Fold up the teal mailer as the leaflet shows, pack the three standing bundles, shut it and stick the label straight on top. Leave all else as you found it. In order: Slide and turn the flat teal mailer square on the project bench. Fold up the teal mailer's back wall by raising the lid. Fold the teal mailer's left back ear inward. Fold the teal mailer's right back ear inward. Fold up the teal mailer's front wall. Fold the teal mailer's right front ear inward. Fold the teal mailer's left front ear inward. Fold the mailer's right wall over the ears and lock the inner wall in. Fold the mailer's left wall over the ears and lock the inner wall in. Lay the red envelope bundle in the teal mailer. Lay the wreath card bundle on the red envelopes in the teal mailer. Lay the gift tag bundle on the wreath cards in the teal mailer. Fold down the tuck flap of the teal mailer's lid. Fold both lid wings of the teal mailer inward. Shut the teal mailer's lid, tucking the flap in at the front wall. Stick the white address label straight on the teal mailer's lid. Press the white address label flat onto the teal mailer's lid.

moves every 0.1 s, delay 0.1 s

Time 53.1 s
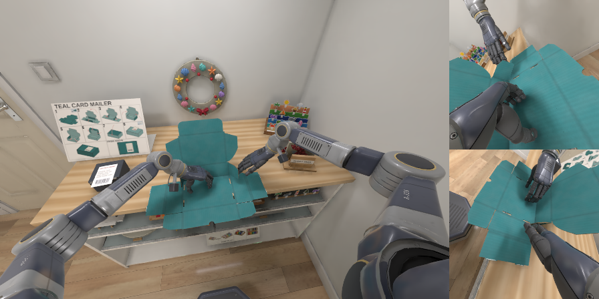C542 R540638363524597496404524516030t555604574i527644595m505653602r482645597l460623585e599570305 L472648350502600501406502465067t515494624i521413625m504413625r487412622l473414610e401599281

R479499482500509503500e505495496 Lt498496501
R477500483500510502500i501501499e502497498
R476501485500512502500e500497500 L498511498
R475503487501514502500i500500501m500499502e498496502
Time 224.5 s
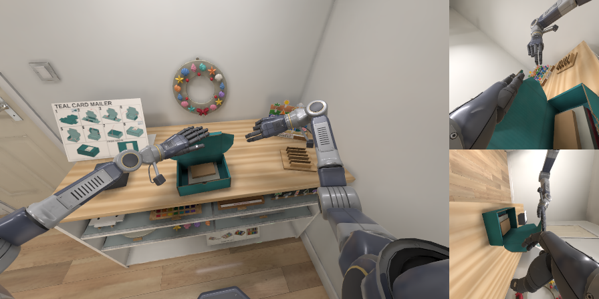C542 R534602386455569557416488447072t515503624i524590625m507590625r490540566l478539560e579601306 L466610367532577555431559458030t556396574i527354594m504346602r482355597l460377585e383584268

R495498517501500500500 L496517510516502507500i499509509
R495498516 L496515510517503507500i499509508
R496499517 L495515512516503507500
R496500518 L494515514516503508500i500507507
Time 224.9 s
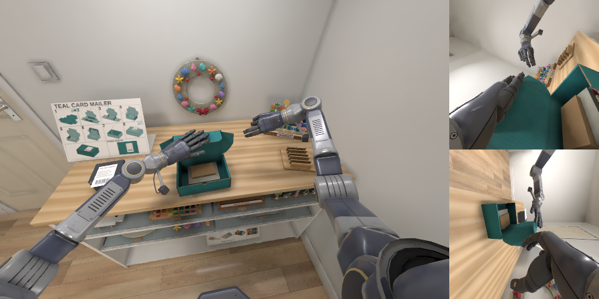C542 R532602394454568557416488447072t515503624i524590625m507590625r490540566l478539560e576595311 L465615372529563572424561476028t556396574i525359599m504346602r482355597l460377585e392605264

R495500519 L494514515516503508500i500507506
R495499517 L494511513514503507500i500506506
R497499509 L495498500502500502500i501505505e499498501
R499499502 L496485486490497497500i501503503e474479498
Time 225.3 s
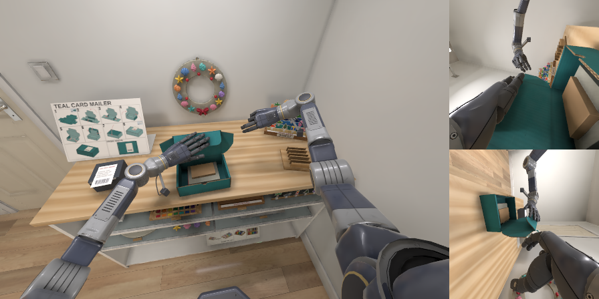C542 R530602402454568557416488447072t515503624i524590625m507590625r490540566l478539560e571585316 L463618377527551582419557490026t556396574i525362602m504346602r482355597l460377585e403616262

L496478479484496495500i502502502
L497477478483496494500
L495475478483497494500i501501501
L490475479485498496500i501500500
